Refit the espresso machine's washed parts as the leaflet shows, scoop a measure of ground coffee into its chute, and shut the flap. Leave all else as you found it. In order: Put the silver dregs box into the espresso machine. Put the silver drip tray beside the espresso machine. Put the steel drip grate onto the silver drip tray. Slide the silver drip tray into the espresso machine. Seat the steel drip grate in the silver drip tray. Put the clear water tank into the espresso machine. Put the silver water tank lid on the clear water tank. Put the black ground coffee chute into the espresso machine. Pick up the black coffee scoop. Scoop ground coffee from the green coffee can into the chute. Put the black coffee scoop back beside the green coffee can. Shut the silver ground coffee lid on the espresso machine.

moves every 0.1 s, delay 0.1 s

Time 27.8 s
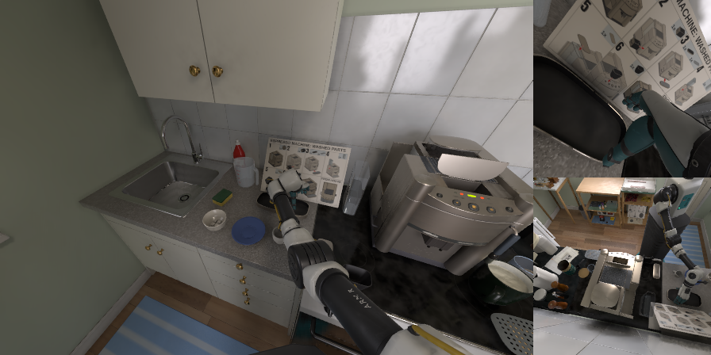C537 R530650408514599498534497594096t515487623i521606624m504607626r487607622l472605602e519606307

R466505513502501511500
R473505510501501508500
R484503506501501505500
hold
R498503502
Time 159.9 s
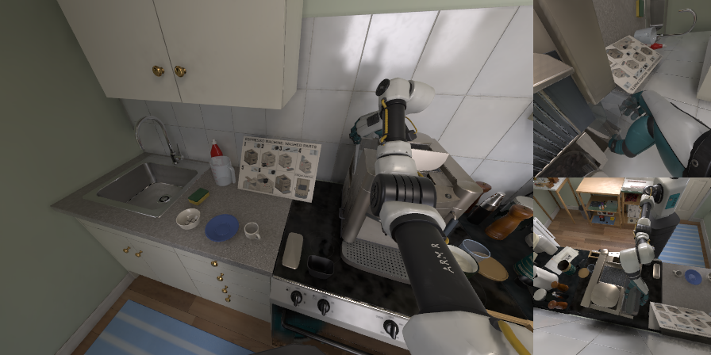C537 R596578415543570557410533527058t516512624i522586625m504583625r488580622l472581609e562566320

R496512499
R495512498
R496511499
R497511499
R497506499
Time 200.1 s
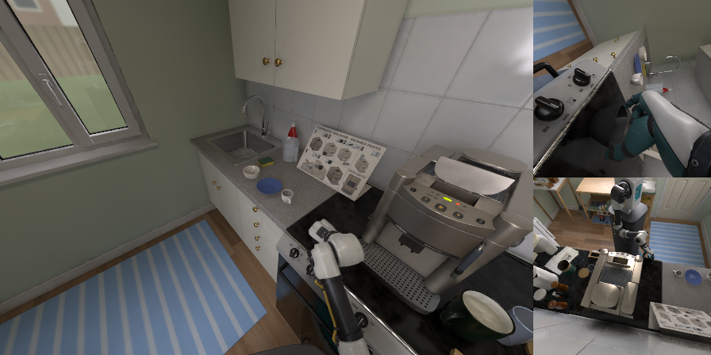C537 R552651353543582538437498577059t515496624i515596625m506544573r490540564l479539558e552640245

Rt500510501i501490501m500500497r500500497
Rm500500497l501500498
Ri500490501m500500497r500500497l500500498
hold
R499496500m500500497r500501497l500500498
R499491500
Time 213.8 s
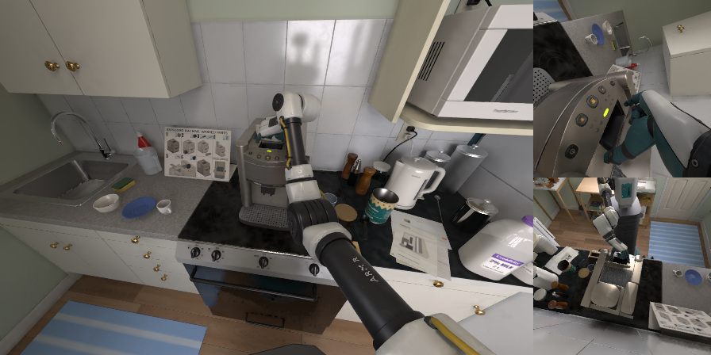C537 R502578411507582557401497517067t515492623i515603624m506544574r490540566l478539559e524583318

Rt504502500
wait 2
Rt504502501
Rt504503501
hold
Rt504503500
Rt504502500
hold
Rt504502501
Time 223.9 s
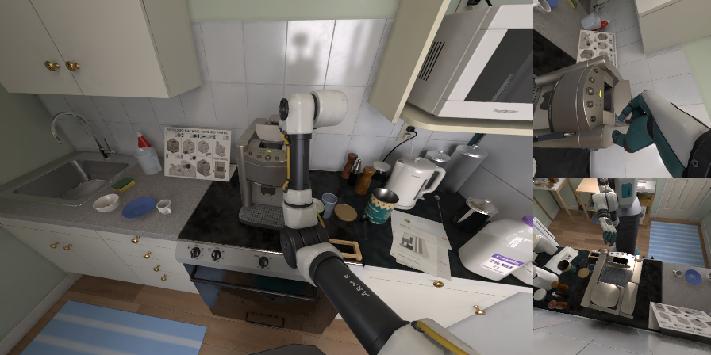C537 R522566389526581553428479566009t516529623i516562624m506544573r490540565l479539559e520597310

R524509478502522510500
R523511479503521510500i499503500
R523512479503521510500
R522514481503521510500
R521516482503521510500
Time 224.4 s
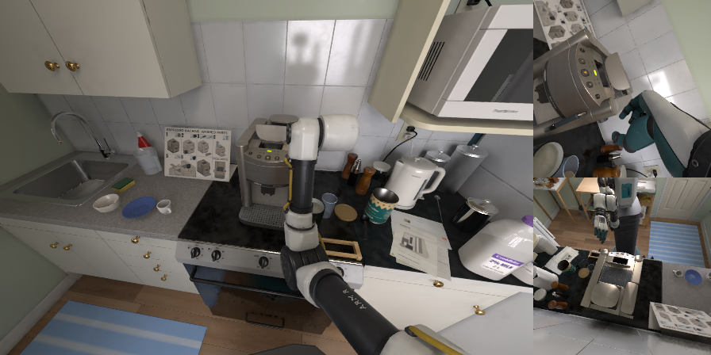C537 R534571379529584546461466586015t515526624i515568625m506544574r490540566l478539560e520607304

R520519485503521510500
R520521487503522510500
R520523489503522510500
R519525491504521510500
R518529494504521509500
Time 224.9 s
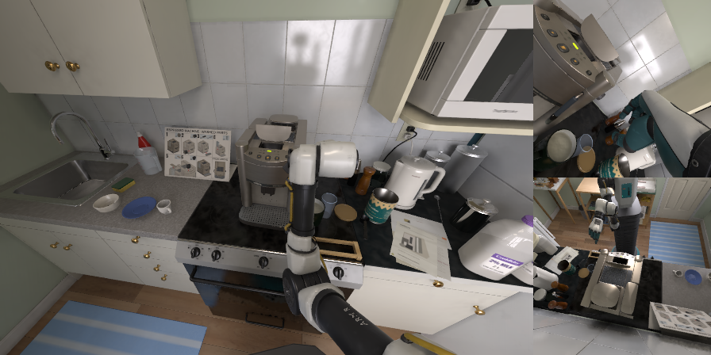C537 R545582372529587540501458591015t515526624i515568625m506544574r490540566l478539560e522618295

R518532496504522509500
R517535498504521509500
R517538499505521510500
R517540499506521510500
R517539498506521510500
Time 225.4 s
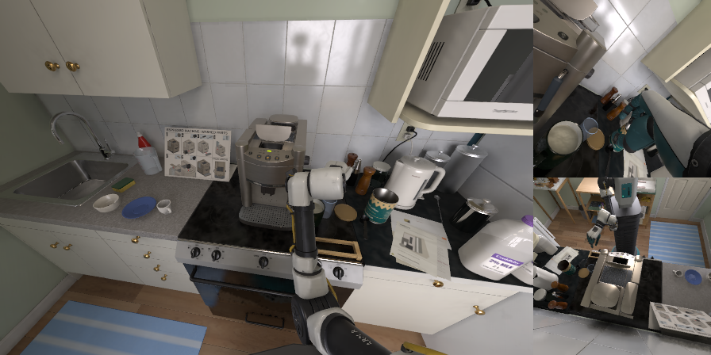C537 R554599371528589536541455580015t515526624i515568625m506544574r490540566l478539560e527627283

R517538497507520511500
R518536496508520511500
R520534495508520510500
R521532495509520510500
R522531494509520510500
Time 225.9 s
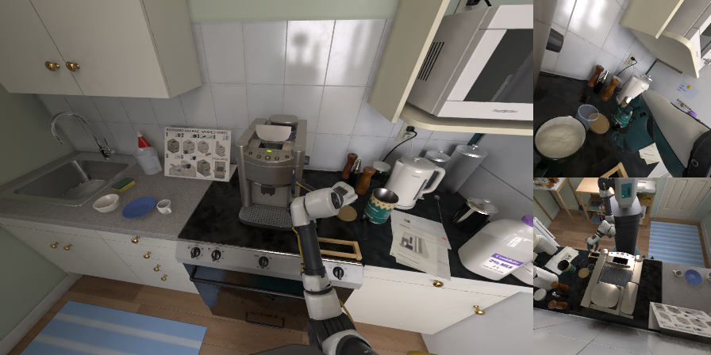C537 R564619370524590537572458555015t515526624i515568625m506544574r490540566l478539560e536633274

R523529494510519510500
R524528495510519510500
R525527495511519510500
R528526496511519509500
R530524497511519509500
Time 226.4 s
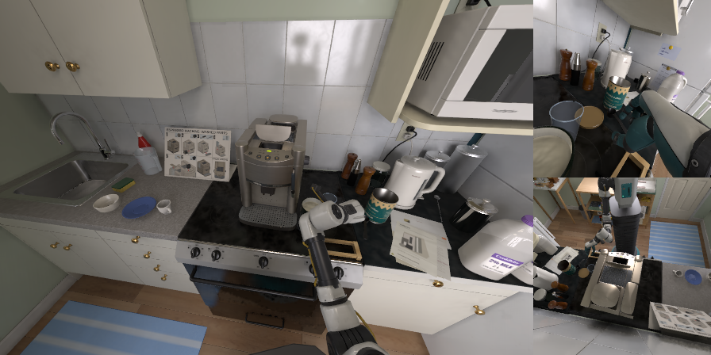C537 R576634368522587545592467520015t515526624i515568625m506544574r490540566l478539560e546636269

R533524498510519510500
R534524499510519511500
R535522501509519512500
R535520502508518512500
R531516503506514510500
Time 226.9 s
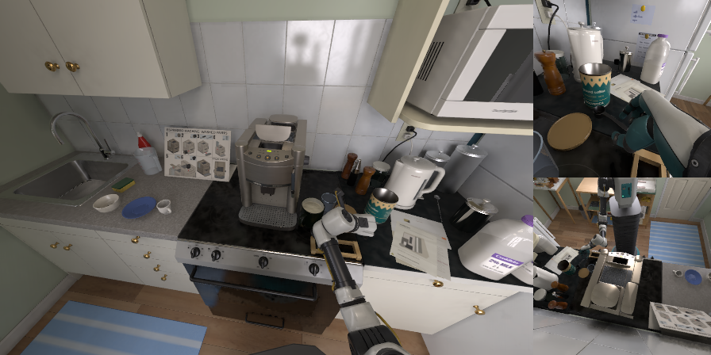C537 R592647368522582552597483485015t515526624i515568625m506544574r490540566l478539560e558634269

R524512502504511508500
R513505501502506505500
hold
hold
hold
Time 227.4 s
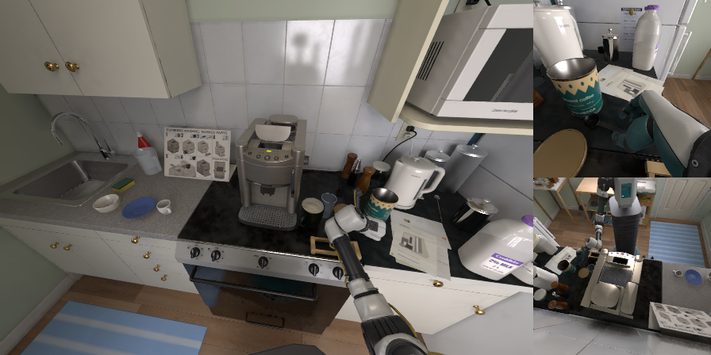C537 R603653369521582554595497468015t515526624i515568625m506544574r490540566l478539560e565631272

hold
hold
R500499500
hold
R499498500
hold
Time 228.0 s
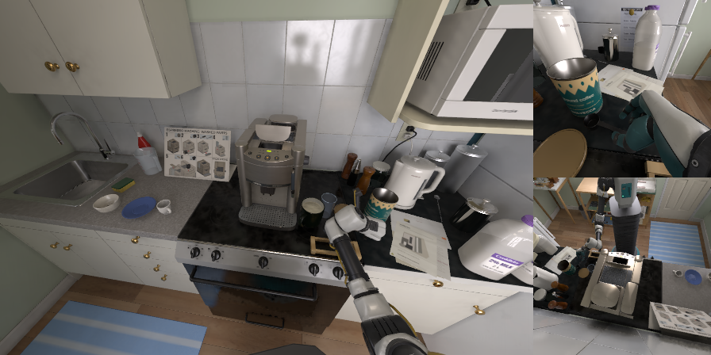C537 R603653369521582554595496469015t515526624i515568625m506544574r490540566l478539560e565631273

hold
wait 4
R500507496500501500500
R501515493
R501522493
R500522496
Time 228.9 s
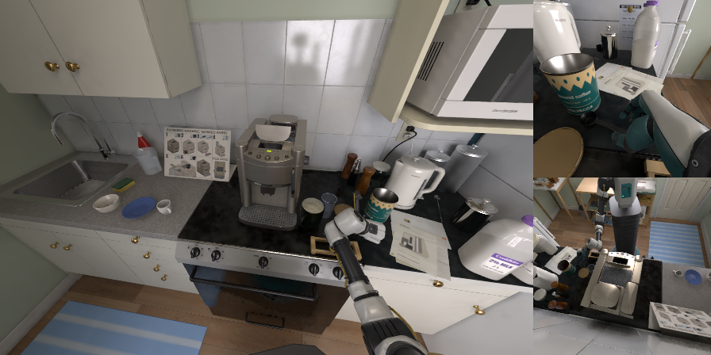C537 R603657368521582553595496468015t515526624i515568625m506544574r490540566l478539560e565631271

R499520498
R499515499
R499507500
hold
hold
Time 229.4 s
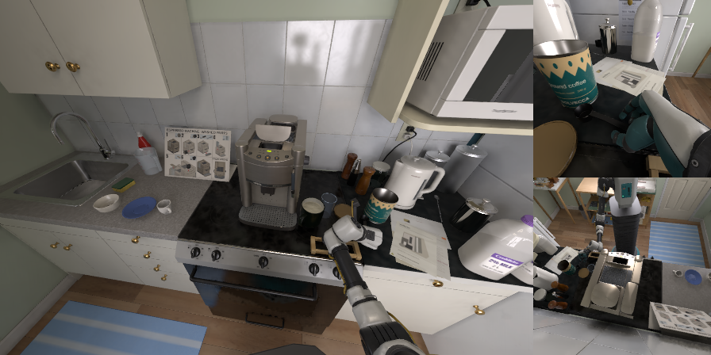C537 R603664368521581554595497468014t517527624i515568625m506544574r490540566l478539560e564632270

Rt497498500
Rt497498501
Rt498503500i500496500
hold
Rt498504500i500496500
Ri500496500
Rt497503500i500496500
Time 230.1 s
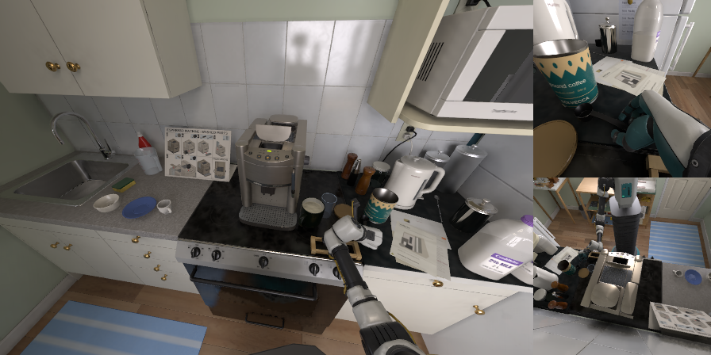C537 R603664368521581554595497468011t517528624i515565625m506544574r490540566l478539560e564632270

Rt497504500i500496500
Ri500496500
Rt497505500i500496500
Rt497505500i500495500
Rt497505500i501495500
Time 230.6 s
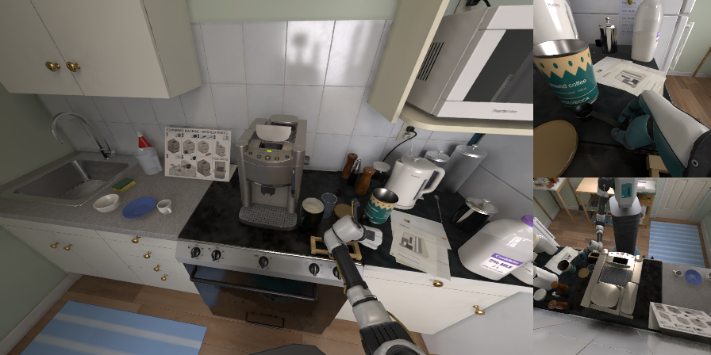C537 R603664368521581554595497468005t518531625i516559625m506544574r490540566l478539560e564632270

Rt498506498i501495498l501500499
Rt498514495i502487495m500500497r500500498l501500498
Rt499522491i503480491r500500497l501500497
R500502499t499523491i504480491m500500497r500500497
Rt499523491i504479491m500500497r500500497l500500497
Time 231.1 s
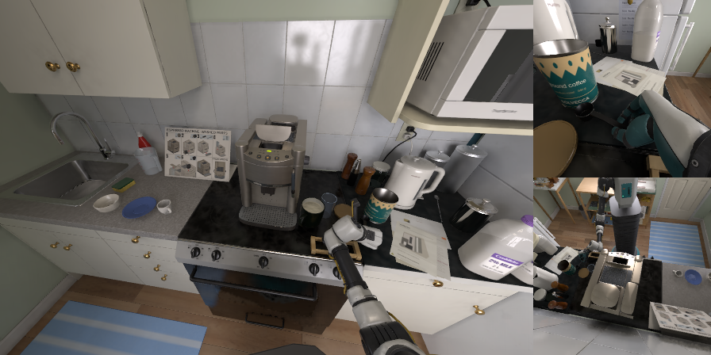C537 R604664368521581554595497468002t518534624i516557625m506544572r490540564l479539558e564632270

Rm500500497r500500497
Rm500500497r500500497l500500498
Rm500500497r500500497l500501498
hold
R500501499m500500497r500501497l500501498
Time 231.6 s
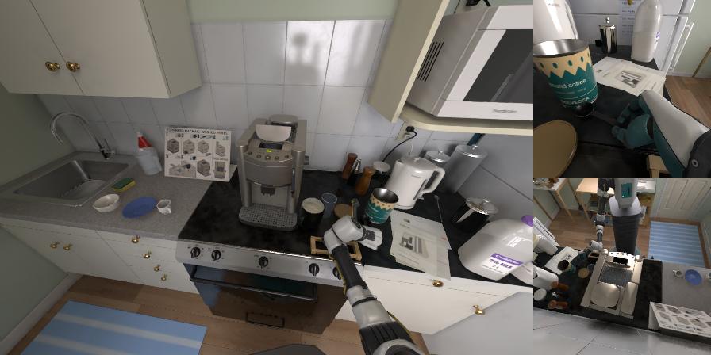C537 R604664368521581554595497468001t518534624i516557625m506544567r490540559l479540554e564632270

R500497499
R499491499m500500497l500501498
R498483499i504478490m500501498r499501499
R496476499t500515495i502484494m500501498
R494473500499499501500t501509497i502490496r500501499
R491472503498498502500r500502499
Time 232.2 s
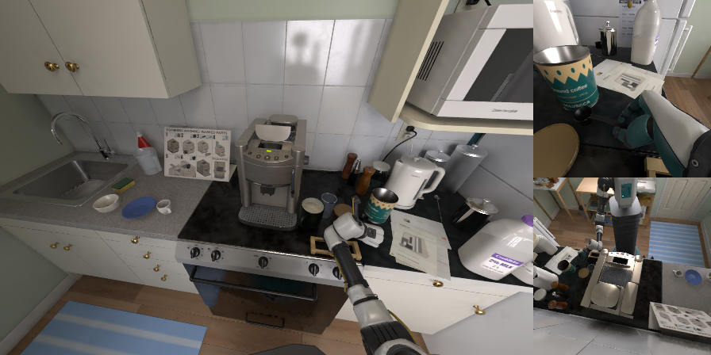C537 R603659367521582553595497468002t516534624i516557625m506545563r490541557l478542551e564632270

R488473511496494505500t501510497
R485474520495490508500
R489471525496489508500
R495466525498490505500
R502463521500491503500
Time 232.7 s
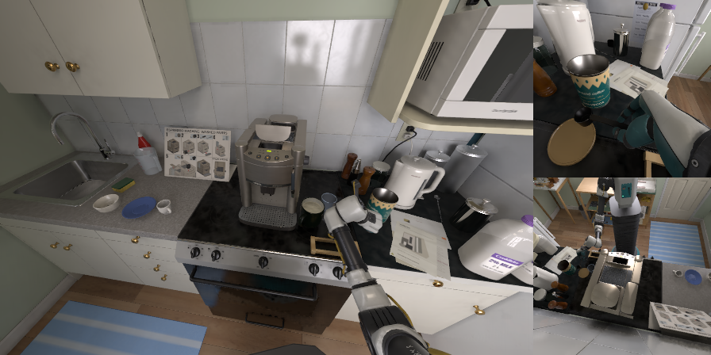C537 R597647374508586550598504479003t516533624i516557625m506545563r490543556l478542551e564628278

R508461517501492501500
R514461513501494500500
R519461510500495498500
R523464506498496497500t502511497i501490497
R527466502497497497500
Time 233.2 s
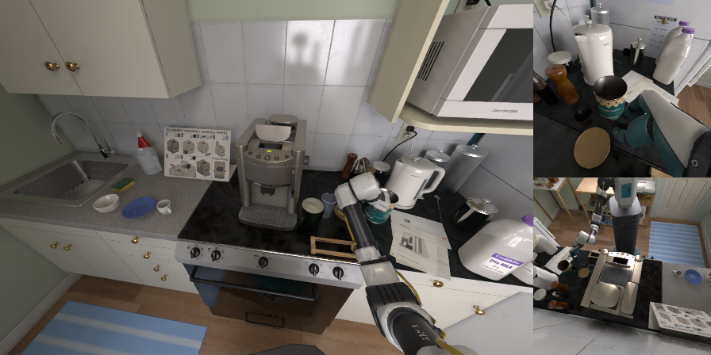C537 R602629383500586550599505491003t516533624i516557625m506545563r490543556l478542551e570620287

R531472497495497497500
R533478492492498498500
R534485487489498498500
R533491484488498499500
R528497483488499500500
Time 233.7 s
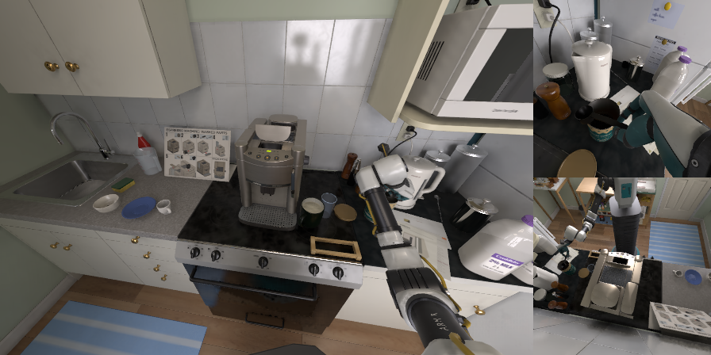C537 R617617381501592540600500496002t518534624i516558626m506545563r490543556l478542551e581610291

R522499485490499500500
R511499491
R504499495
R499498498
hold
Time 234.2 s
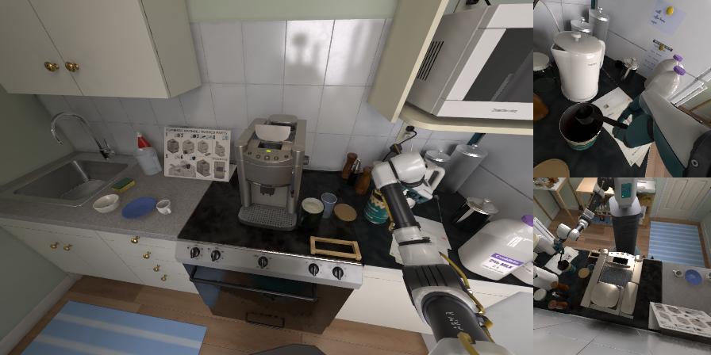C537 R627617375501596528600500498002t518534624i516558626m506545563r490543556l478542551e587606290

hold
hold
hold
hold
R502499501496494498500
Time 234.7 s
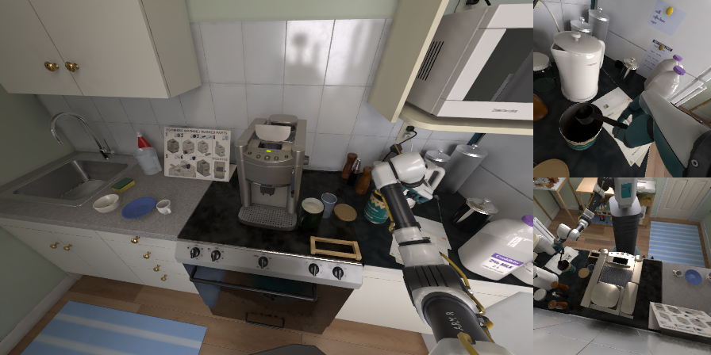C537 R627617375501596528600500497002t518534624i516558626m506545563r490543556l478542551e587606290

R505499503492487497500
R507499506489484496500
R508498507488484497500
R507499508487484497500t501511497i502488496
R507499508487484497500t501510497i502489496
